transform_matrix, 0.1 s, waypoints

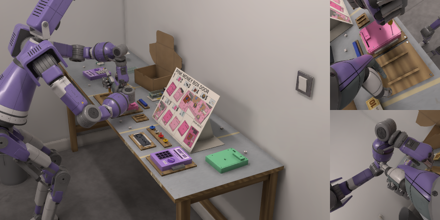R 375 -25 163, -84 54 4, 54 84 8, 0, tips 66 95 80, 23 44 59, 5 42 51, -12 41 48. L 531 81 68, -5 57 -82, -8 82 57, 18, tips 15 -24 124, 15 -70 125, 7 -43 74, -10 -40 66. Base. Camera -324 -2287 1122, 40 81 -44, 90 -44 0
right matrix: -0.011 0.540 -0.842 0.375 -0.094 0.838 0.538 -0.025 0.996 0.085 0.041 0.163; gripper: 0.000; thumb: 0.066 0.095 0.080; index: 0.023 0.044 0.059; middle: 0.005 0.042 0.051; ring: -0.012 0.041 0.048
left matrix: -0.996 -0.077 -0.051 0.531 -0.092 0.815 0.572 0.081 -0.003 0.574 -0.819 0.068; gripper: 0.018; thumb: 0.015 -0.024 0.124; index: 0.015 -0.070 0.125; middle: 0.007 -0.043 0.074; ring: -0.010 -0.040 0.066
base: 0.000 0.000 0.000

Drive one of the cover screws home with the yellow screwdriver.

right matrix: -0.012 0.539 -0.842 0.374 -0.094 0.838 0.538 -0.025 0.996 0.085 0.041 0.162; thumb: 0.065 0.095 0.080; index: 0.023 0.048 0.056; middle: 0.005 0.047 0.053; ring: -0.013 0.044 0.047
left matrix: -0.996 -0.074 -0.053 0.531 -0.091 0.817 0.569 0.082 0.001 0.572 -0.821 0.068; gripper: 0.019; index: 0.015 -0.069 0.125; middle: 0.007 -0.043 0.075
